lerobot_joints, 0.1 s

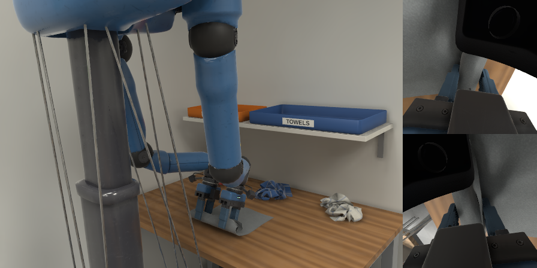R joints -31 10 70 12 -100 -58, 339 -5 26, -39 0 -92, 92 -1 -39, 46. L joints -16 2 80 6 -104 -74, 337 120 25, -40 1 -92, -92 0 40, 39. Torso joints 770. Camera -565 -806 623, 69 69 -20, 70 -71 -5
{"right_j1.pos": -31.4, "right_j2.pos": 9.7, "right_j3.pos": 70.4, "right_j4.pos": 12.0, "right_j5.pos": -99.6, "right_j6.pos": -58.1, "right_grip.pos": 49, "left_j1.pos": -15.7, "left_j2.pos": 2.0, "left_j3.pos": 79.8, "left_j4.pos": 6.0, "left_j5.pos": -104.3, "left_j6.pos": -74.3, "left_grip.pos": 41, "t1.pos": 769.7}

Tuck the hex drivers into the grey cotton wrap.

{"right_j1.pos": -29.6, "right_j2.pos": 14.5, "right_j3.pos": 62.0, "right_j4.pos": 14.8, "right_j5.pos": -102.8, "right_j6.pos": -60.5, "right_grip.pos": 45, "left_j1.pos": -14.5, "left_j2.pos": 6.5, "left_j3.pos": 72.6, "left_j4.pos": 7.5, "left_j5.pos": -108.4, "left_j6.pos": -75.3, "left_grip.pos": 39, "t1.pos": 769.8}
